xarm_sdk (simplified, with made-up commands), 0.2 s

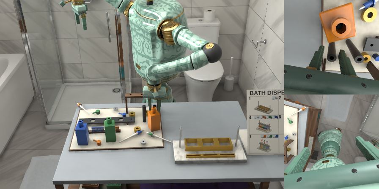R 443 -118 419, -1 0 -100, 0 -100 0, 110. L 270 415 92, -1 0 -100, 80 -60 -1, 35. Base. Camera 945 1614 1032, -38 -76 -53, -88 47 -3
right.set_servo_cartesian([443.1, -118.1, 418.6, 180.0, 0.3, 0.0])
right.set_gripper_position(850)
left.set_servo_cartesian([269.8, 414.9, 92.2, -179.6, 0.2, 53.2])
left.set_gripper_position(273)
base.move(0.0, 0.0, 0.0)

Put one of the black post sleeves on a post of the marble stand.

right.set_servo_cartesian([443.1, -118.3, 418.5, 180.0, 0.3, 0.0])
left.set_servo_cartesian([269.5, 415.2, 90.8, -179.6, 0.2, 53.2])
base.move(0.1, -0.1, 0.0)
